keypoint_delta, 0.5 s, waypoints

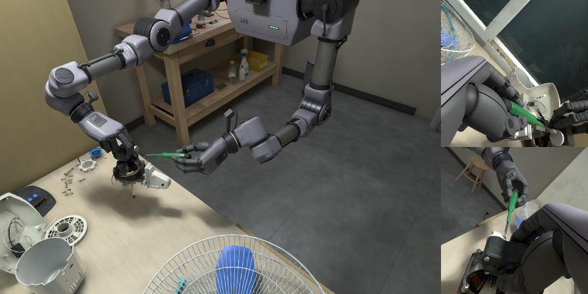R -306 544 632, 17 98 -9, 90 -20 -39, 37, tips 15 15 124, 22 66 126, 5 69 125, -12 43 55, -28 40 51. L -141 541 603, -96 17 22, 19 -17 97, 8, tips 15 -33 124, 21 -57 125, 5 -55 125, -12 -43 56, -28 -41 50. Base. Camera 797, -3 65 76, 100 4 0

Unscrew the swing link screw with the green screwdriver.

R499497499513497495487502506t502533491i499486496m500484493r500499501l500500500 L499500499499501493502498509t503481493i499513495m500508496r500500500l500500500 B500500500
